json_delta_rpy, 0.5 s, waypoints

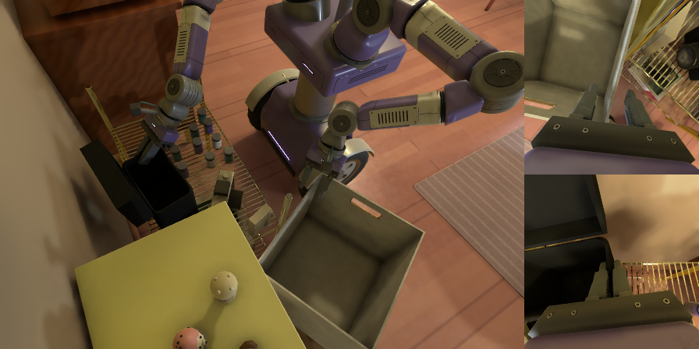R 688 103 575, 71 12 -70, 17 -99 0, 12. L 302 387 539, 32 19 -93, 51 -86 0, 49. Camera 676 674 1287, -30 -44 -85, -87 49 6

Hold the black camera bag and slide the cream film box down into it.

{"right": {"position": {"x": 0.1, "y": -0.1, "z": 0.0}, "grip": 0.09}, "left": {"position": {"x": 47.0, "y": 7.7, "z": 92.4}, "rotation": {"roll": -1.7, "pitch": 3.3, "yaw": -6.8}}}
